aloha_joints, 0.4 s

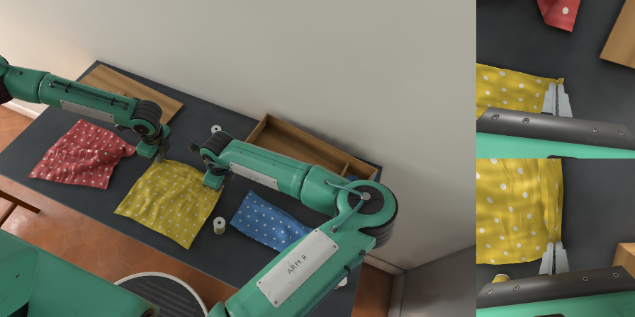R joints 101 31 -115 111 -88 69 -12, 517 -109 864, 0 0 -100, 100 -2 0, 2. L joints 94 32 -106 108 89 -76 -16, 527 106 863, 0 0 -100, 100 -2 0, 2. Torso joints 586. Base. Camera 144 -285 1706, 49 16 -85, 38 -92 5
[1.634, 0.567, -1.843, 1.893, 1.547, -1.331, -0.272, 0.02, 1.762, 0.547, -2.001, 1.935, -1.536, 1.203, -0.207, 0.02, 0.586, 0.000, 0.000, 0.000]

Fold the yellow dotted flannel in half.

[1.635, 0.568, -1.842, 1.895, 1.546, -1.332, -0.280, 0.00, 1.762, 0.547, -2.000, 1.933, -1.532, 1.204, -0.211, 0.00, 0.585, 0.000, 0.000, 0.000]
